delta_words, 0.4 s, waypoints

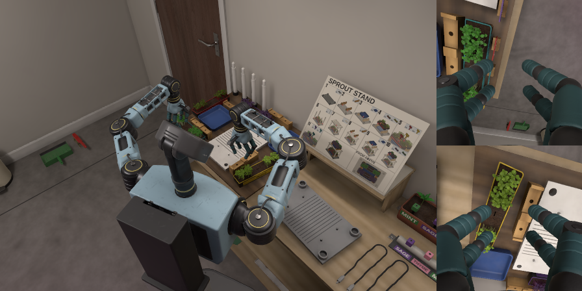R 2 1071 1045, 0 100 -1, -79 1 62, 42, tips 19 -28 131, 19 30 131, -19 30 131, -19 -30 131. L -298 1065 1273, 0 100 0, -63 0 -78, 32, tips 19 22 132, 19 -26 132, -19 -26 132, -19 26 132. Base. Camera 1254, -7 70 71, 100 10 0

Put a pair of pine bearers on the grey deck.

R left 24 down 8 away 6 tipaway 0 close 4t500501500i500498500m500498500r500502500 L right 1 close 25t500488496i500520494m500520494r500480494
